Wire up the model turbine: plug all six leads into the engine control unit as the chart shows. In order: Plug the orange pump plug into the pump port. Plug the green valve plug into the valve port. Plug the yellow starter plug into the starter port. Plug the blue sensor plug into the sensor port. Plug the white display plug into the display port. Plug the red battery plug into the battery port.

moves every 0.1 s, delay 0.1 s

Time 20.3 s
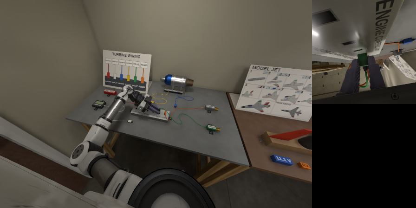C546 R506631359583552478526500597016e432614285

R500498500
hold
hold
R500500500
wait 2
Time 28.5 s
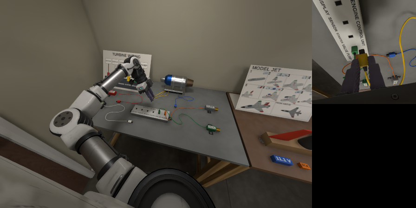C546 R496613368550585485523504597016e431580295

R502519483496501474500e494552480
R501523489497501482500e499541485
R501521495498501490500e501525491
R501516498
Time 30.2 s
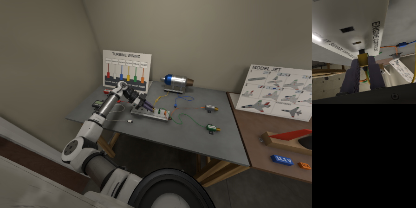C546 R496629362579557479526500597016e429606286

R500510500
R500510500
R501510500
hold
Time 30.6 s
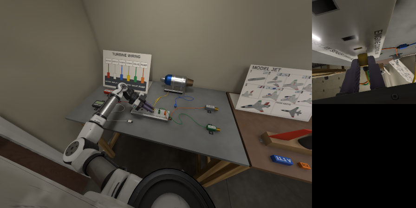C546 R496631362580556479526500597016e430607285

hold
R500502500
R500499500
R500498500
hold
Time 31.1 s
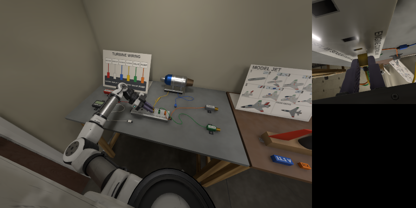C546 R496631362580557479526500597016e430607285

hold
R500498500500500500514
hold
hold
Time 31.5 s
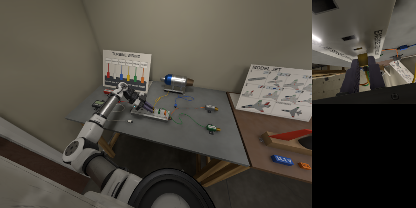C546 R496631361579558479526500597016e429607285

hold
hold
hold
hold
hold
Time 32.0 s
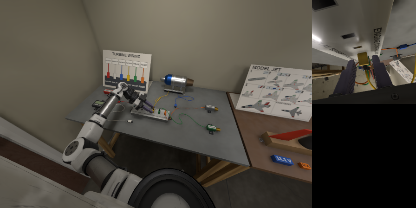C546 R496630362579558479526500597030e429607285

R496498501
R491493503
R487484505503502501500
R487476507507505503500e498480506
R499471509514510506500e500473511
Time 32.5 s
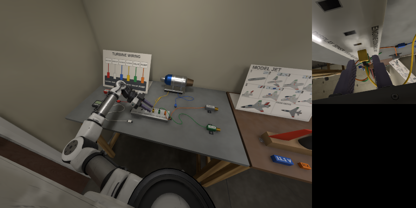C546 R493627363579558479526499596030e429605286

R515471510521516510500
R529478512526521512500
R534487514526524513500
R536494514525526514500
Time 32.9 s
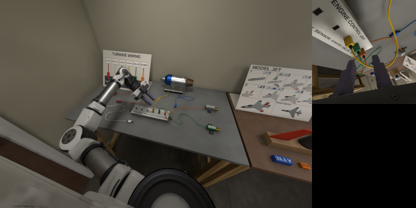C546 R497616367566573482547478585030e431594293

R537497514523527515500e521474529
R538499514521528516500
R538501515519529516500
R537503515517531516500
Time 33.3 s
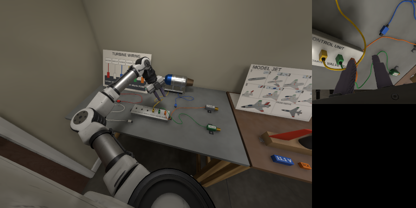C546 R513614373542590488581469550030e440583306

R536507515515531517500e537479530
R535513513512531517500e538482527
R532520512510529516500e538487524
R525527510506523513500
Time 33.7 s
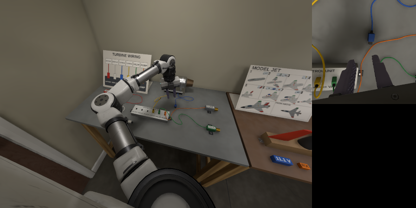C546 R528618379515599495599485503030e455577318

R517528507504515509500
R508523503502508505500
R502515501
R500508500
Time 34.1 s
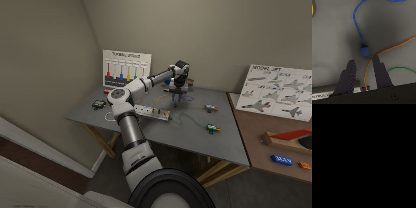C546 R536628382500600500597500478030e465577324

hold
hold
hold
R501502500
R501506500500501500500
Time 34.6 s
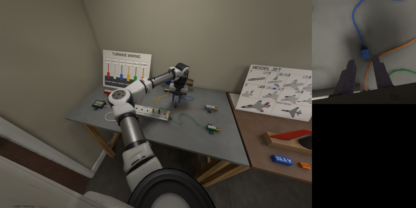C546 R536630382500600500597500477030e465578324

R502512500
R502517499500502500500
R502520499
R500520500e500506500
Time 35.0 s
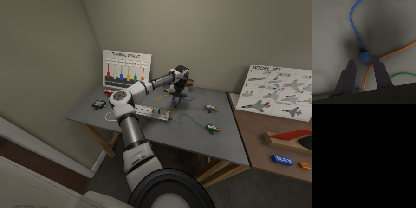C546 R537634382500600500597500476030e466580325

R500515500e499504500
R500509500
hold
R500501500
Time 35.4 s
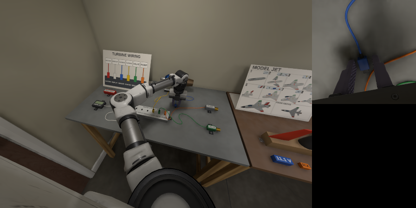C546 R537641382500600500597500475030e466583325

R500500500500500500470
hold
hold
hold
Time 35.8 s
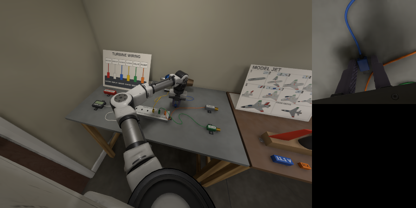C546 R537641382500600500597500475019e466583325

hold
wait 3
R500497500
R500493500
R500486500500497500500
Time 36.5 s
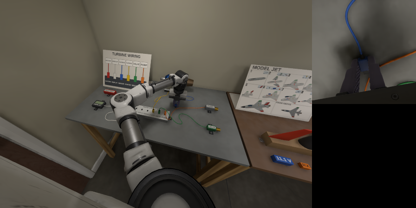C546 R537640382500600500597500475016e466583324

R500481500500493500500
R499480500500486500500
R499483500500479500500
R499489500500474500500e499491499
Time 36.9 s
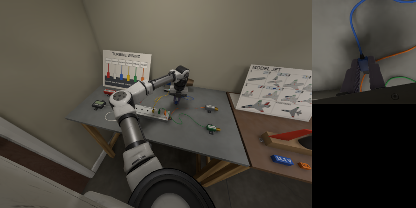C546 R537633382500600500599500490016e466580325

R500494500500473500500
R499497500500473500500
R499500500500473500500
R499502501500473500500e500499500
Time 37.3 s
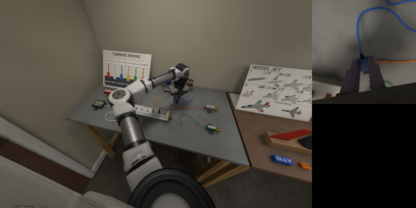C546 R536630382500600500596500528016e465578324

R500504501500473500500
R500508500500473500500
R499514500500476500500
R499519500500482500500e499508500
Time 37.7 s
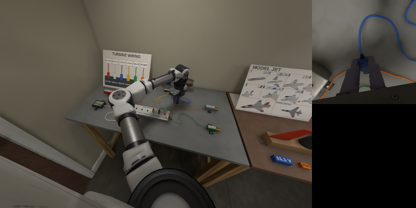C546 R536633382500600500578500563016e465578324

R500520500500489500500e498507501
R500516500500495500500
R500511500500498500514
hold
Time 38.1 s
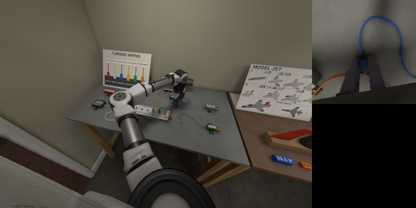C546 R536639382500600500568500573016e465581324

hold
R500500500
hold
hold
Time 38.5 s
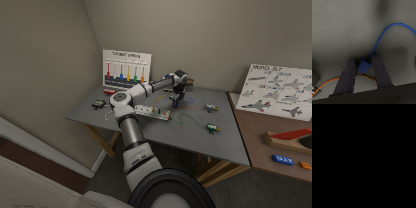C546 R536640382500600500568500573030e465581324

R500495500
R500488500500502500500
R499477500499508499500
R499470501498516497500
R498470501497529495500e499489499
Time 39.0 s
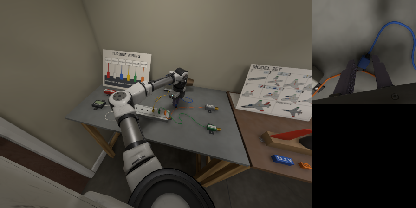C546 R536635382501600499571500570030e465580324

R498474502497540493500e500493500
R498481502497546491500
R498489502497548490500
R498494503499548488500
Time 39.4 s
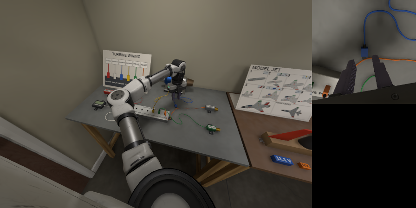C546 R535625383508599493596494526030e465578324

R498496503500548487500
R497498502502548486500e501507501
R497499502503548485500
R497499503504547484500
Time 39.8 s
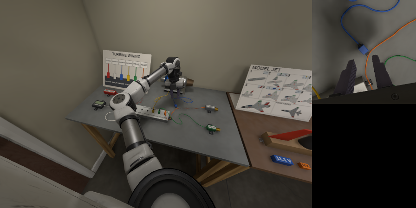C546 R534623383518597483588476459030e466583325

R498500503505547483500e505511502
R498501503506546481500
R497501502507546480500
R497501502509545479500e504510501
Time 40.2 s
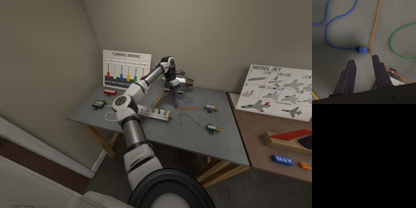C546 R533623385528593474535465413030e467587325

R498502502510544478500e502499501
R497503502511543478500
R498504502511540478500
R500510501510533480500e505512501
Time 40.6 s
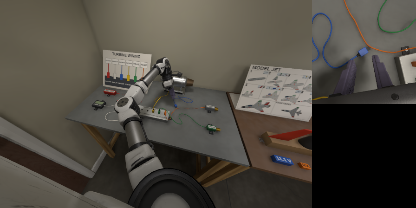C546 R532624385537587466466478408030e469590326

R501514500508525484500
R502515498505515491500
R503513497
R502508498
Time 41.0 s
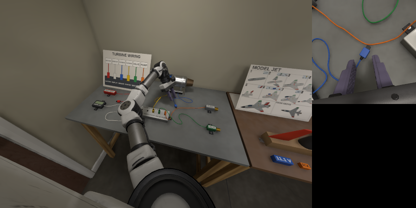C546 R532629385542582461432499426030e471595326

hold
R500500500
hold
R501499500501500500500
R501494500501502500500
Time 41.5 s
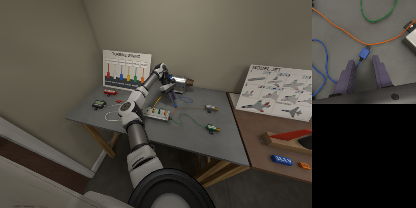C546 R533631385542582461432500427030e471596326

R501489500502506501500
R502484501504514502500e510476506
R503482502506522503500e517464509
R505487504507531504500
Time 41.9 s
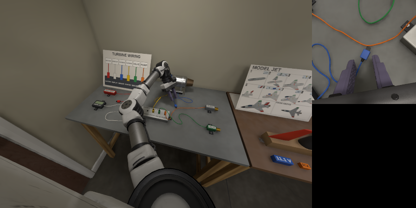C546 R533627385537584460425501434030e473591327

R507497504506538504500
R507510502504535503500
R504518500502526502500
R501519497501514501500
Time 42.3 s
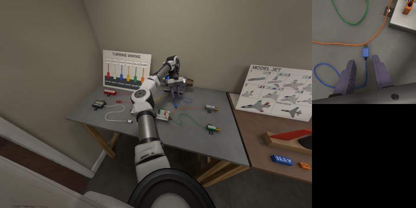C546 R536625386512589455403501476030e487583332

R501515496
R501509497500501500500
hold
R500500500
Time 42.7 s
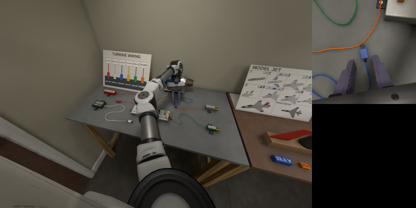C546 R536631385506589455401501489030e489586332

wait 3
Re500473499
R500499501
hold
hold
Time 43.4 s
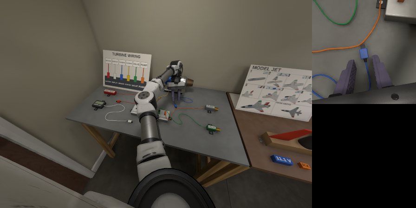C546 R536631385506589455401500489030e489586332

hold
R500503499500501500500
R500506498500502500500e498497500
R501511495500503500500e495496499
R501514493500504501500e495496499
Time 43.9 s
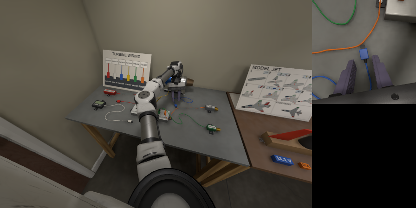C546 R536632385505589455400500491030e489585332

R501518492500503500500e494498500
R500518493500502500500
R500513495
R500508497
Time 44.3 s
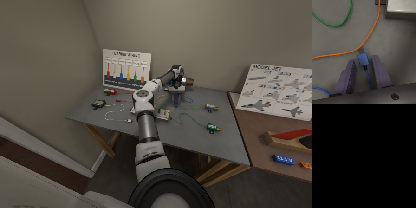C546 R537638382502589455400500495030e486583332

R500504499
hold
R500503499500500500470
hold
hold
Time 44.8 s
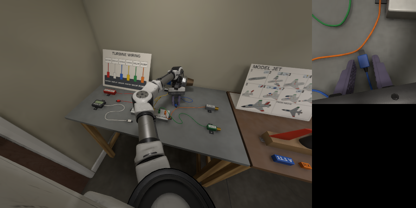C546 R537639381503589455400500495030e486585332

hold
hold
hold
R500503500
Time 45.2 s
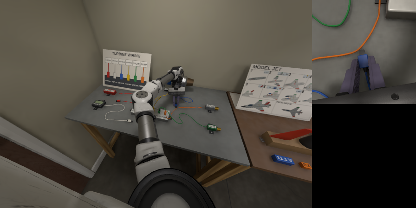C546 R537639381502589455400500495016e485585332

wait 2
R500498500
R500491500500499500500
R498478499500494501500
R496467498500488503500
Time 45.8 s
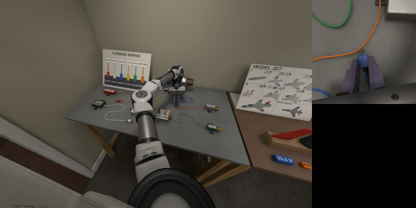C546 R537637381503589455400500493016e485584331

R493460497499478506500e486469495
R490458497498469508500e481465492
R486462496497461509500e474472489
R484470494495457509500e470481487
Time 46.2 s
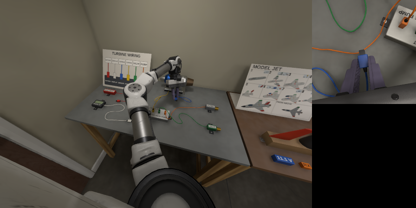C546 R533620380511589456409491459016e479574330

R482479493493456509500e468485485
R482485493491455510500
R481489493489455510500
R481492493487455509500e470491481
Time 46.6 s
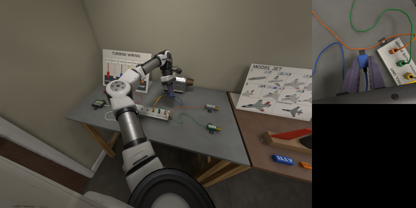C546 R526612377527587459454474415016e466567323

R480495493485456508500e471494481
R480496492484456508500e471499481
R480497493482457508500e474498481
R480498493480458507500e476495480
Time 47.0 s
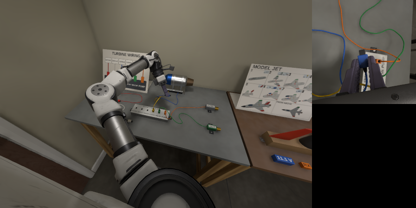C546 R518610374542583463516453413016e454565315

R480499492478459507500e478495480
R480500492476460506500e478502481
R480501493474461506500e478513482
R480501493473461505500e477521482
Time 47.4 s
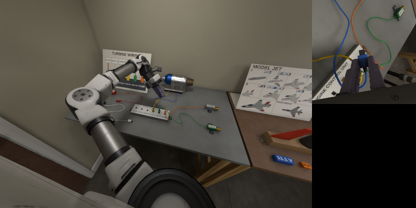C546 R509609371556576466562435456016e444564307

R480501493471462505500e478524481
R480501493470464505500e481525483
R480502492468466504500e483522482
R480504493467467503500e485521483
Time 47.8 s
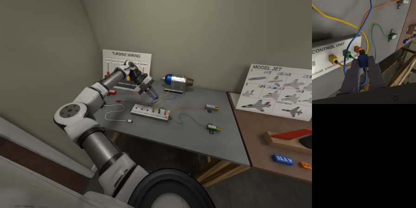C546 R501610368569566470572435522016e435573299

R480504493465468503500e486523481
R481505493464469503500
R482510493464471502500
R484514494465474502500
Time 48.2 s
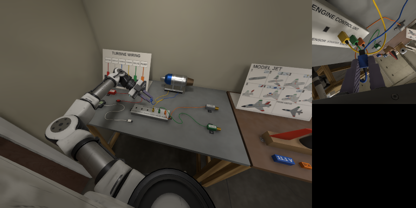C546 R493612365580554474550464578016e429581292

R487519495470480501500
R490521497478486500500e498540493
R495519498488493500500
R498515499495497500500
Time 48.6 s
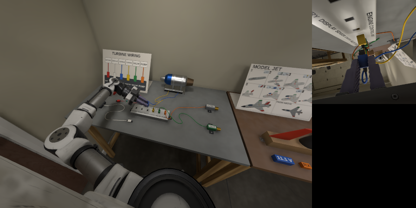C546 R488620363586545477527498596016e427588287

R500507500
hold
hold
hold
hold
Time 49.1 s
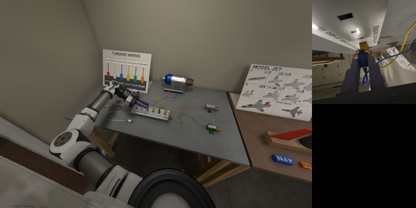C546 R487623363586545477526500597016e427594286

hold
R500500499
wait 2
R500501500
hold
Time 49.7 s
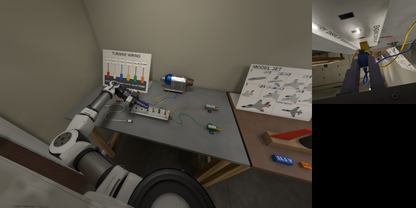C546 R487623363586545477526500597016e427594286

hold
hold
R498504502501500501500
R497508504501499502500
R498510504
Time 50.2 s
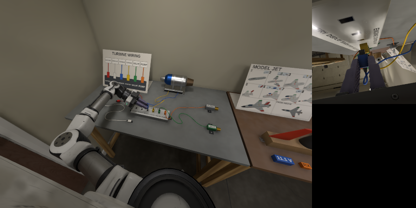C546 R487624364586546477526500597016e427594286

R499510502
R500509500
R500508500
R500507500
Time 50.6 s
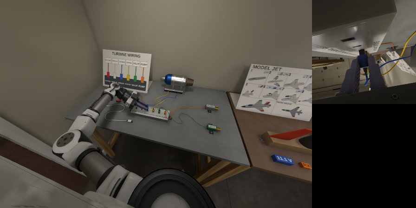C546 R487628364586547478525500597016e427596287

R500508500500500501500
R500510500
R500510501
R500510501
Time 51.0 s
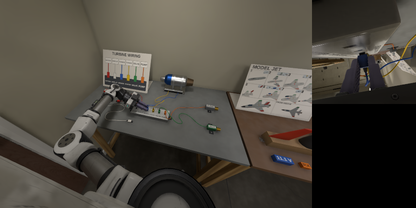C546 R487630364586546478525500597016e428597287

hold
hold
R500502500
R500499500
Re499494501
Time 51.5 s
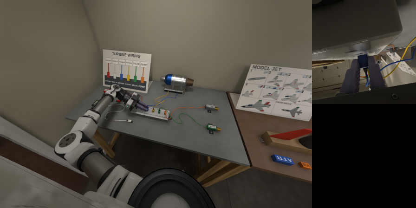C546 R487631364586546478525500597016e428597287

hold
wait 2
R499498500500500500514
hold
hold
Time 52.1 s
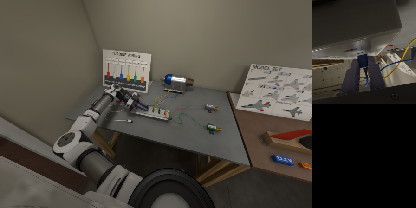C546 R487631364585547478525500597016e428596287

hold
R500499500
hold
hold
